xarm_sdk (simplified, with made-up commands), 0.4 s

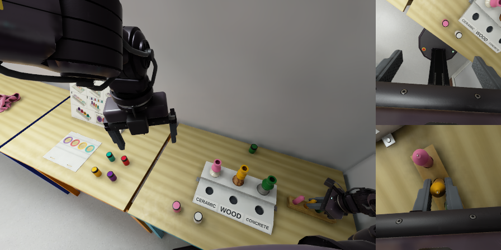R 258 -581 891, 30 21 -93, 59 -81 1, 19. L 374 39 1336, 0 0 -100, 0 -100 0, 110. Base. Camera 131 -17 1651, 65 -11 -75, -16 -99 0
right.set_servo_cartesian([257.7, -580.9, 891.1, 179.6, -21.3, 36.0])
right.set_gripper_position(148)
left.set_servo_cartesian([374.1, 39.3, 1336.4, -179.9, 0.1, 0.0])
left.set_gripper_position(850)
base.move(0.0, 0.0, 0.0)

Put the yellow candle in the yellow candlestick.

right.set_servo_cartesian([257.8, -581.1, 922.2, 179.7, -21.3, 36.0])
right.set_gripper_position(72)
left.set_servo_cartesian([374.0, 39.2, 1336.4, -179.9, 0.1, 0.0])
base.move(0.1, 0.0, 0.0)
